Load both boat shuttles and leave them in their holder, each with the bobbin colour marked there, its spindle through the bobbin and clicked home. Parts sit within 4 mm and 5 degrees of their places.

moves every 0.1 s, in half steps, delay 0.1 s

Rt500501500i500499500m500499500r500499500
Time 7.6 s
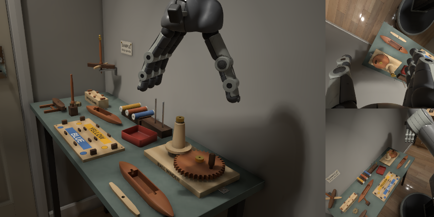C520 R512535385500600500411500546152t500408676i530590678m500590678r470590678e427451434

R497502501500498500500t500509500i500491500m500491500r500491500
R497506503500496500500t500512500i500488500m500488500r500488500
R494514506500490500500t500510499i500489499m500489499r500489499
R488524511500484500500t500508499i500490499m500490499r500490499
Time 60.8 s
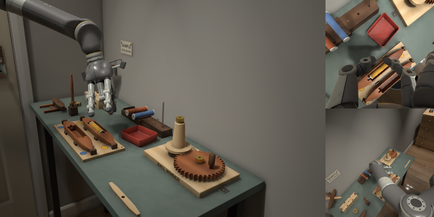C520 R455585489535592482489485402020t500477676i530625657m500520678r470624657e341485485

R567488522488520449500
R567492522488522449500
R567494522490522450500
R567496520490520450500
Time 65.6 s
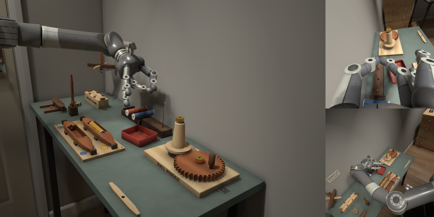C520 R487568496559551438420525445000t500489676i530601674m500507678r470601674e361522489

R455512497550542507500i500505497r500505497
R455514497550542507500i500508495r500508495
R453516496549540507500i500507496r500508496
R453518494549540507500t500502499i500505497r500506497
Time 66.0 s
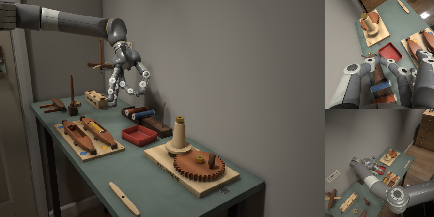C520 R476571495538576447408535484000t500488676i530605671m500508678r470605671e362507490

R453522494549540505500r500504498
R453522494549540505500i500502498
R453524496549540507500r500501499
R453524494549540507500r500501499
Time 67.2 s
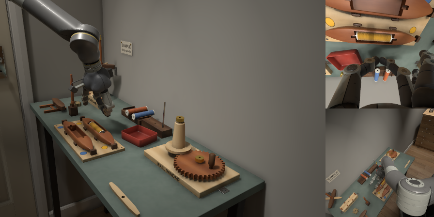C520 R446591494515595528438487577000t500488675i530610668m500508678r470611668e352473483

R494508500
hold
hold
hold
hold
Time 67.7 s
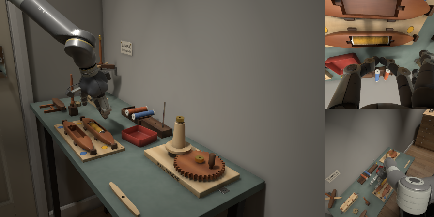C520 R444593494516593532441483579000t500488675i530610668m500508678r470611668e353472482

hold
Rm500496499
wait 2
Re508488494
Re522466486
Re533452480
Rm500497498e538450475
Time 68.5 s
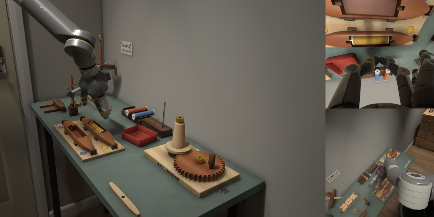C520 R444593494516593532441483579000t500487675i530610668m500507678r470611668e358466480

Re539452474
Re539454474
Rm500497499e542458472
Re542460472
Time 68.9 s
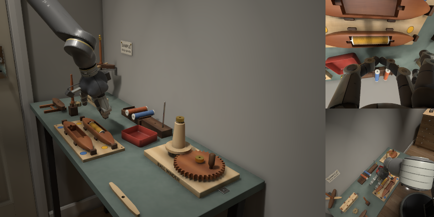C520 R444593494516593532441483579000t500487675i530610668m500508678r470611668e364458476

Re540464470
Re540466470
Re541468468
Re541470468
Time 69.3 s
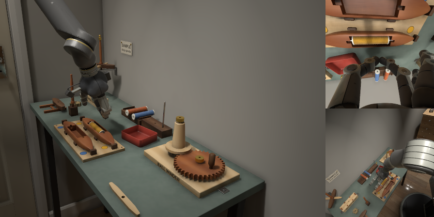C520 R444593494516593532441483579000t500488675i530610668m500508678r470611668e373450469

Re541474468
Re541476468
Re539480467
Re539482467
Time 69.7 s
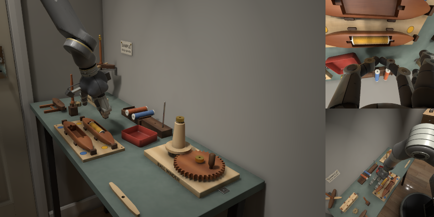C520 R444593494516593532441483579000t500488675i530610668m500508678r470611668e384443460

Re539484467
Re539486469
Re539488469
Re537490468
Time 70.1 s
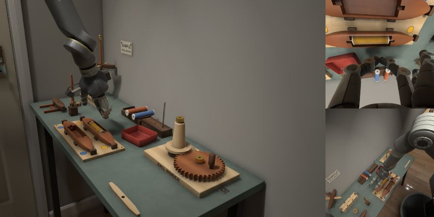C520 R444593493516593532441483579000t500488675i530610668m500508678r470611668e393440453

Re537490468
Re537492468
Re534494470
Re532496471
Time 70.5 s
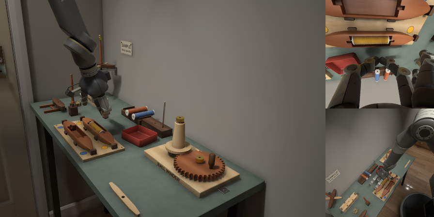C520 R444593494516593532441483579000t500488675i530610668m500508678r470611668e400438447

Re532498471
Re528498474
Re525500477
Re520500480
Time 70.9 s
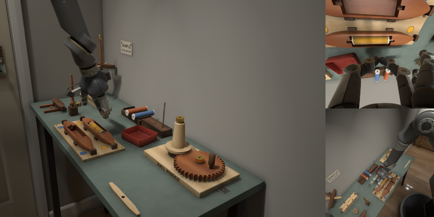C520 R444593493516593532441483579000t500488675i530610668m500508678r470611668e405438442

Re517500483
Re515500486
hold
Re509500493
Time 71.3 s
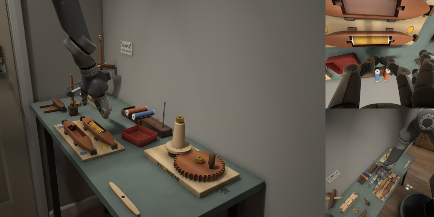C520 R444593493516593532441483579000t500488675i530610668m500508678r470611668e409438438

hold
Re507500492
R502498501498498499500t500500499i500502499m500499499r500502499
R506496500492494499500t500495500i500507495m500506500r500507495
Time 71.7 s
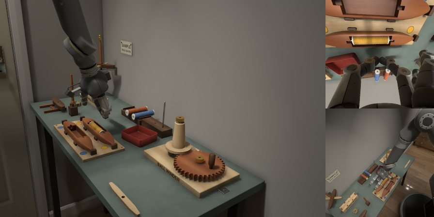C520 R444593493516593532441483579000t500487675i530610668m500508678r470611668e411438437

R518492504482484496500t500489500i500512491m500513500r500512491e540508465
R528486506472476494500t500489501i500512490m500513501r500511491e544516465
R534484506464468494500
R538482507457462491500t500497500
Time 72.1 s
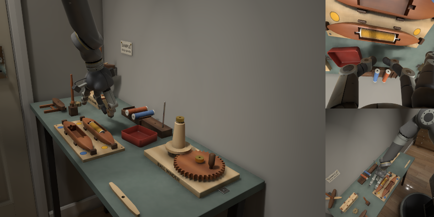C520 R449591494515597518429498571018t500478676i530623659m500520678r470622659e418440431

R540482508452460491500i500501499m500501500r500504496
R541482510450460491500
R543484511451458489500
R543488509449458488500t500501500m500499500
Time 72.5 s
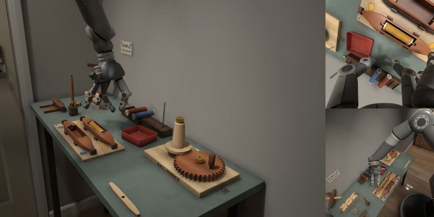C520 R458587495520597489412523542021t500476676i530625657m500521678r470622660e421447436

R542490506449456488500
R542490506449456488500
R544492507450458486500
R544492507450456486500
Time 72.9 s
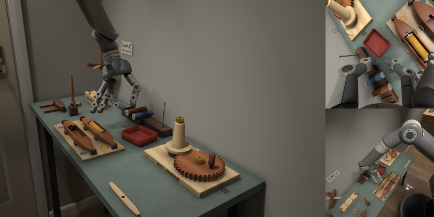C520 R468584496535586463407537499020t500477676i530624657m500521678r470622660e418456451

R542494506450456486500
R542494506448456486500
R542494506448456486500
R541496504450456486500
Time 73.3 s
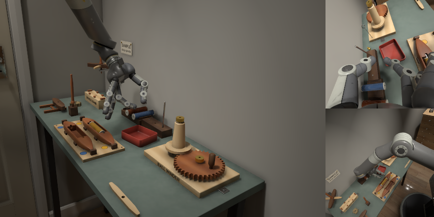C520 R478582497556565449418536456020t500477676i530624657m500520678r470622660e410467465

R542498502450454486500
R544498503449454488500
R541500504453458490500e475538529
R537502503457462489500e479532522
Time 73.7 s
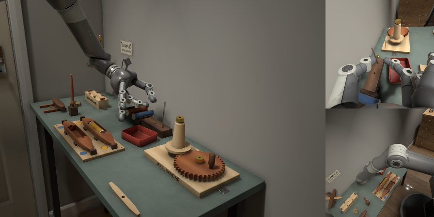C520 R488581497579539452444514419020t500477676i530624657m500520678r470622660e402479475

R530502500465468490500
R518500502477478494500
R510500501489488496500
R506500502496494499500
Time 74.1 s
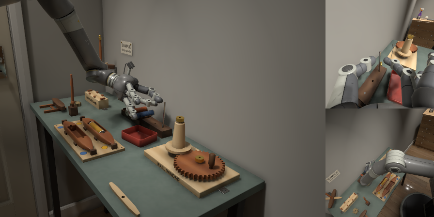C520 R493581498588527460458501409020t500477676i530624657m500520678r470622660e400482478

hold
hold
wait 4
R503500497
R508500494
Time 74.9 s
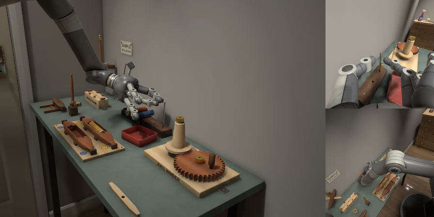C520 R493581498588526461460500409020t500477676i530624657m500520678r470622660e399483478

R514500490
R519500488
R521500488
R520500490
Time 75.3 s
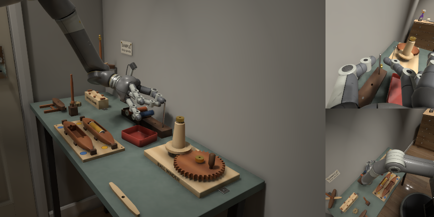C520 R497581496588526461459500409020t500477676i530624657m500520678r470622660e401483477

R515498493
R510498495
hold
hold
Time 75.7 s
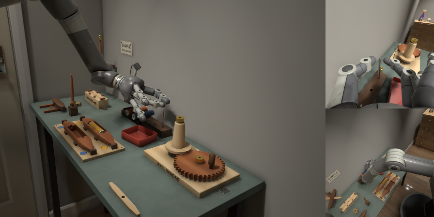C520 R500581494588526461459500409020t500477676i530624657m500520678r470622660e402483477

hold
R500500500t500504501m500494500r500503497
hold
Rt500505500m500494500
Rt500506500m500494500
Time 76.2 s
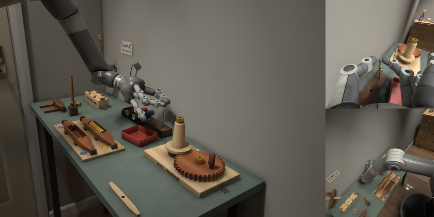C520 R500581494588526461460500409011t500481676i530624657m500515678r470621660e402483477

Rt500506500m500494500
Rt500506500m500494500
Rt500501499m500498499
Rt500504498i500498502m500492496r500502498
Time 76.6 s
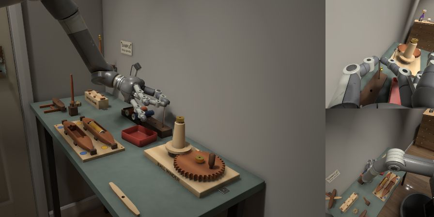C520 R500581494588526461460500409003t500485677i530624657m500511679r470621660e402483477

Rt500508496i500494505m500486493r500499501
Rt500512495i500493506m500482492r500495504
R500496500i500492506r500493506
R500490500i500492506r500492506
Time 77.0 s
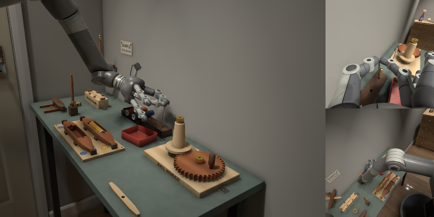C520 R500581494588526461460500409000t500486676i530619662m500509678r470617663e402483477

R500478500i500492506r500493505
R500464500i500492505r500496503
R496454499503502499500i500492505e498464487
R492454499508508501500i500492505
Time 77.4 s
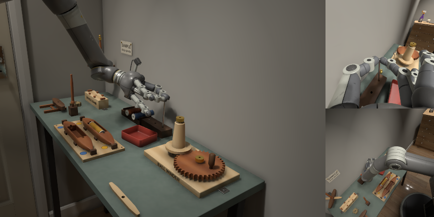C520 R500575494588526461460500409000t500486676i530609669m500510678r470608671e401479476

R485464501516516503500i500492505r500500499
R471478503526526505500i500492504r500499500
R463494504536536506500
R457504502543542509500i500495502r500494503
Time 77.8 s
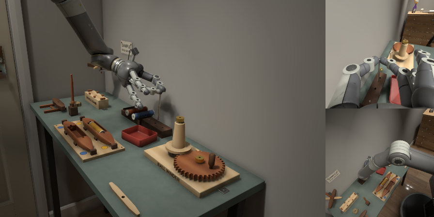C520 R495569494581535453446513417000t500486676i530599674m500510678r470607670e402471472

R455510501547544510500
R454514498547544510500i500497501r500493504
R454516498547546510500r500494503
R454518498549546511500
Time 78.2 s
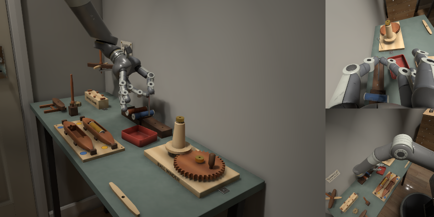C520 R484572494561559446422533447000t500486676i530595676m500510678r470600674e406467467

R454518498549546511500
R453518496547546512500r500497501e538464446
R452520498547544512500
R453522496549544511500
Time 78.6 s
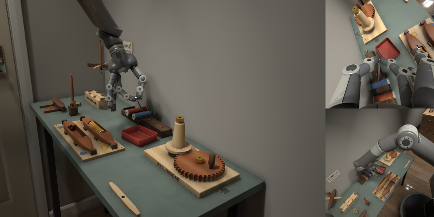C520 R473576494538581455408538490000t500486676i530594676m500510678r470596676e413459458

R453522496549546511500
R451522495549546511500
R451526493549544511500
R451528493549544511500
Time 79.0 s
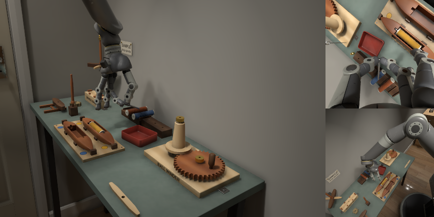C520 R461583494518596481411524539000t500486676i530594676m500510678r470595676e419448441

R451528493548544513500
R449530495548544513500
R451532493547542510500
R457528495542536508500
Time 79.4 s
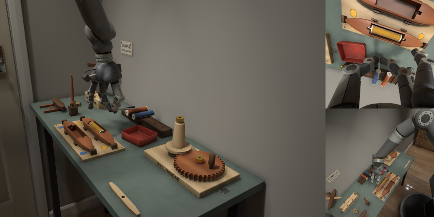C520 R450589494509599512429498571000t500486676i530594676m500510678r470595676e421442430

R468522495531528507500
R478516496521518505500
R486510497511508504500
hold
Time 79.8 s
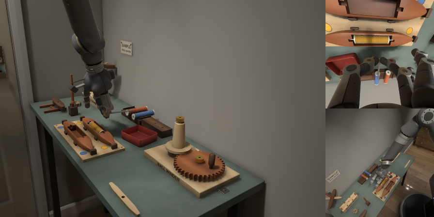C520 R445592494509596527441484579000t500486676i530594676m500510678r470595676e420441428

hold
hold
hold
hold
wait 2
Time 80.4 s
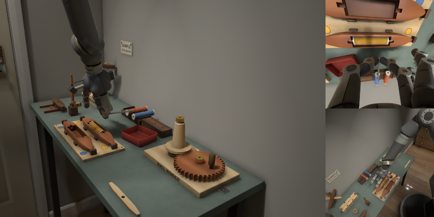C520 R444593494508596527441483579000t500486676i530594676m500510678r470595676e421441428

R498510499
R496522499503502499500
R496530501
R495532502501502498500
R499524504
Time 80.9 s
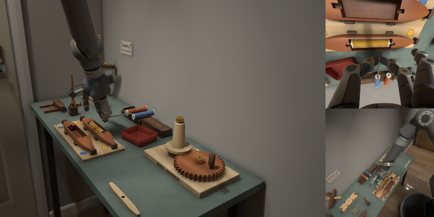C520 R444598494509596528441482579000t500486676i530594676m500510678r470595676e420444434

R504512506501500498500
R510502508
R512500508
R514500509
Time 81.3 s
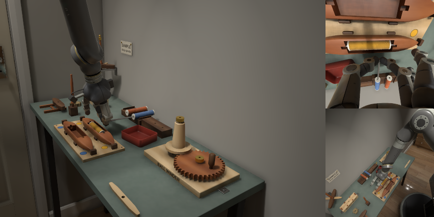C520 R445600495510595528442483579000t500486676i530594676m500510678r470595676e421446436

R514500509
R512500508
R509500505
hold
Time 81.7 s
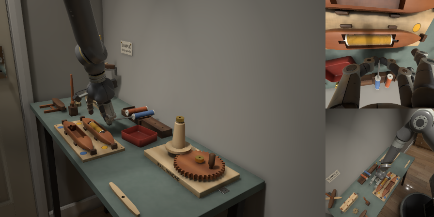C520 R448601497510595528442483579000t500486676i530594676m500510678r470595676e422447435

hold
hold
R506500506
R515500512
R526500518
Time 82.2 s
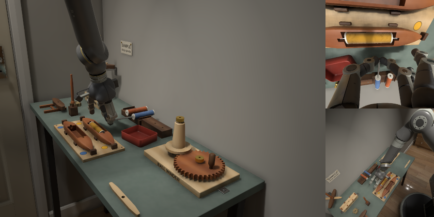C520 R449600498510595528442483579000t500486676i530594676m500510678r470595676e423448435

R536500525
R542500530
R544500532
R542498530
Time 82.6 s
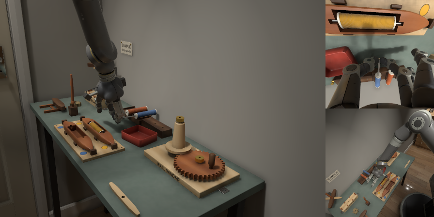C520 R456601503510595528442483579000t500486676i530594676m500510678r470595676e428452433

R541500529503500499500
R536504525504500495500
R525508519505500493500
R514506514505500493500
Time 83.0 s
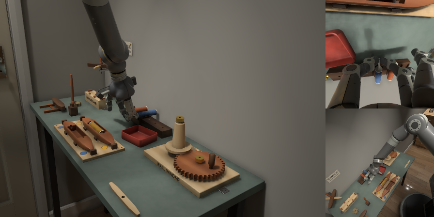C520 R465601509511595529441482579000t500486676i530594676m500510678r470595676e433458433

R509504505504500495500
R504502501
hold
hold
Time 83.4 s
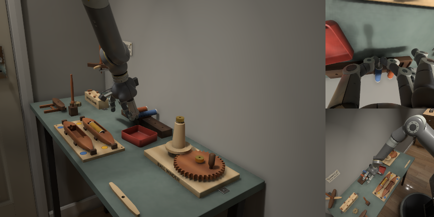C520 R467602511514594532441483579000t500486676i530594676m500510678r470595676e432459435

hold
Rt500506498m500491497
Rt500499500m500499500
Rt500498500m500501500
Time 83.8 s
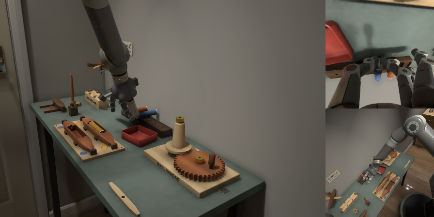C520 R467602511514594532441483579001t500486676i530594676m500510678r470595676e432458435

Rt500497500m500502500
Rt500497499m500504499
Rt500493499i500509496m500509499r500509496
Rt500491500i500516491m500512500r500519490
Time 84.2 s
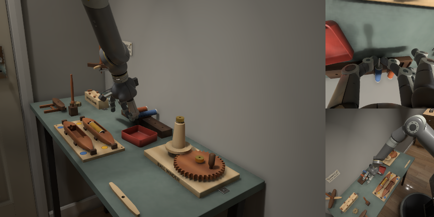C520 R467602511514594532441483579008t500482676i530594676m500513678r470595676e432458435

Ri500517491r500519489
Ri500516490r500514490
Ri500513491r500510492
R501498503496500501500i500511491r500509492
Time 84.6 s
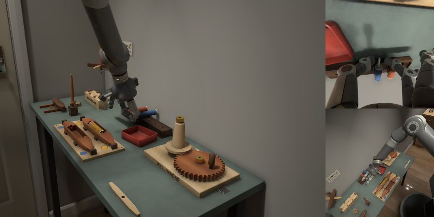C520 R467602511514594532441483579026t500475676i530613666m500524678r470615665e432458435

R503494503489500502500r500507494
R511488510483498507500i500504496
R523484519478498509500i500502498
R534486525480498508500
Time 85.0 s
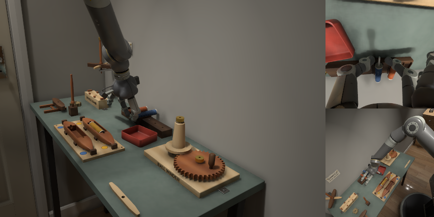C520 R469600513511597522440488580027t500474676i530623657m500524678r470624657e434462437

R539494533488498504500
R543498534496500501500
R541500529
R531502521
